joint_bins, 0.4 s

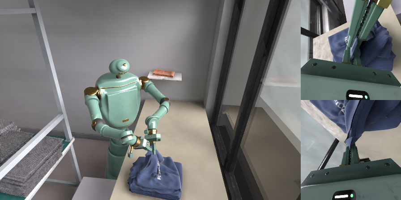R joints 74 12 -43 49 110 -94 -75, 647 -54 1042, 11 68 -72, -77 -40 -50, 3. L joints 80 11 -81 73 62 -64 -165, 654 -29 1007, 63 -32 -71, -77 -41 -50, 6. Torso joints 362. Base. Camera 1395 -517 1877, -75 47 -47, 53 85 1

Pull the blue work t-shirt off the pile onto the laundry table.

128 128 128 128 128 128 129 63 128 128 128 128 128 128 128 11 128 128 128 128
